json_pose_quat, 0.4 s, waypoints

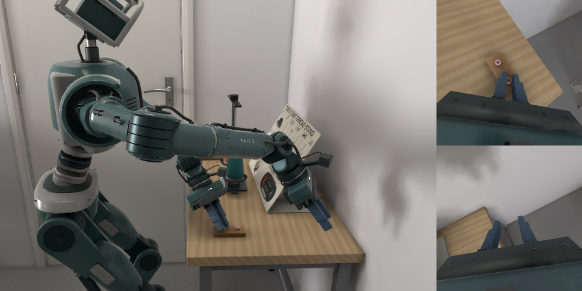R 549 -476 153, 55 -27 -79, -44 -90 0, 38. L 361 -251 30, 36 -50 -79, -81 -59 0, 13. Base. Camera 126 -1149 594, 22 92 -33, 97 -23 1
{"right": {"position": [0.549, -0.476, 0.153], "rotation": [0.072, 0.922, -0.215, 0.312], "gripper": 0.038}, "left": {"position": [0.361, -0.251, 0.030], "rotation": [0.146, 0.842, -0.430, 0.291], "gripper": 0.013}, "base": [0.000, 0.000, 0.000]}

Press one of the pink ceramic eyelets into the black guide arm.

{"right": {"rotation": [0.073, 0.922, -0.216, 0.311]}, "left": {"position": [0.386, -0.164, 0.162], "rotation": [0.121, 0.879, -0.354, 0.297], "gripper": 0.000}}
